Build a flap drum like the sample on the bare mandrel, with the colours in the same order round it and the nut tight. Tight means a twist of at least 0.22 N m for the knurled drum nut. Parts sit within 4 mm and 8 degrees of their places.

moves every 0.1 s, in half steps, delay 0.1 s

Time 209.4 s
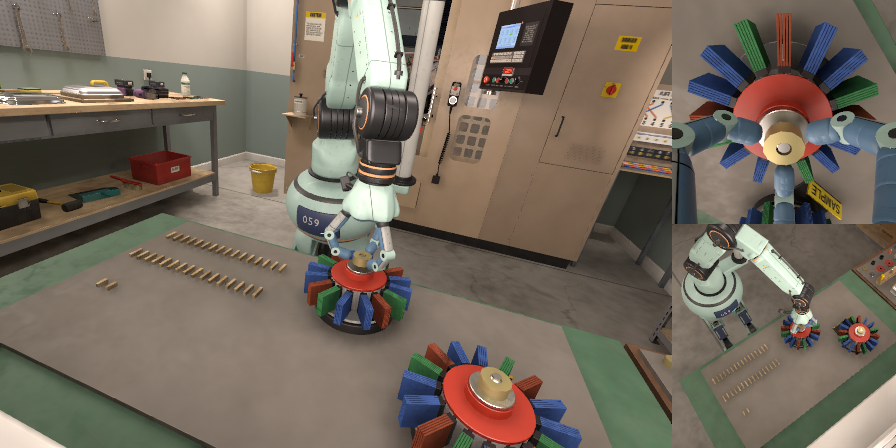C524 R518573384500600500599500517040t500472632i524514632m476514632e506455449

R500500500499384499500
R500500500500384500500
R500500500500386500500
R500500500500390500500t500506500i496497500m504497500
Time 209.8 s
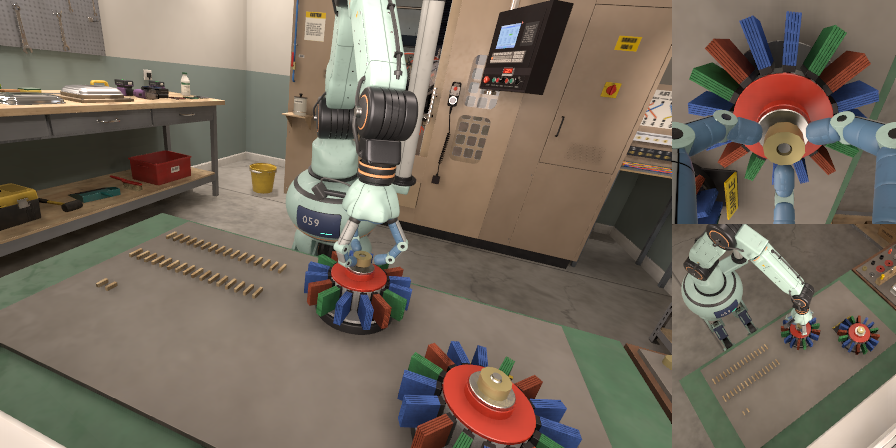C524 R518573384500600500560500580040t500472632i524514632m476514632e506455450

R500500500500422500500
R500500500500458500500
R500500500500482500500t500503500i496498500m504498500
Rt500497500i496498500m504498500
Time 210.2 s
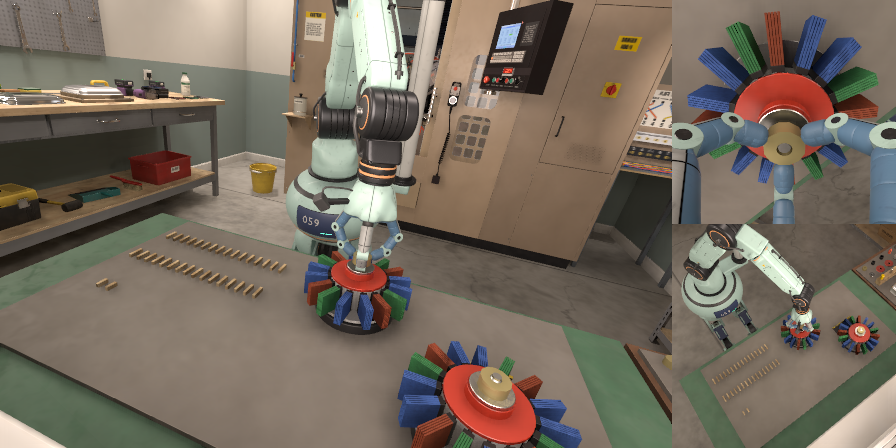C524 R518573384500600500513500599031t500477632i521512633m479512633e506455449

Rt500501499i496498498m504498498
Rt500509495i487492491m514492491
R500500500500508500500t500516490i478488482m522488482
R500500500500548500500t500517489i476487480m524487480
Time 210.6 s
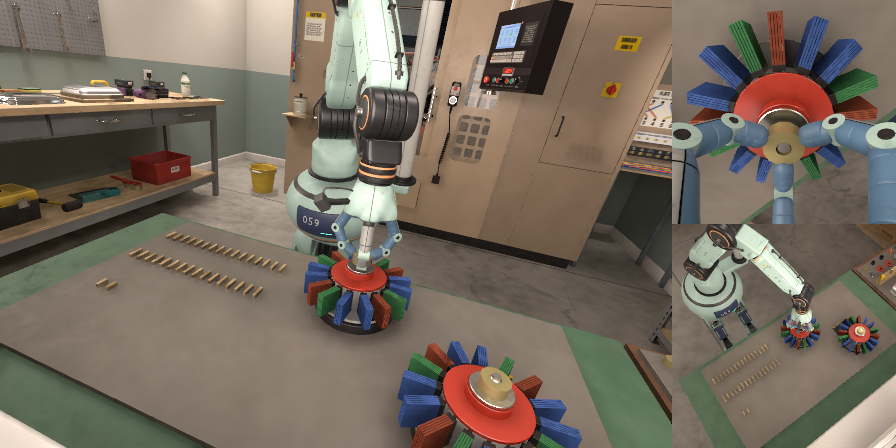C524 R518573384500600500514500599027t500478631i519511632m481510632e506455450

R500498500500592500500
R500498500500612500500
R499498501500614500500
R499498501500616500500
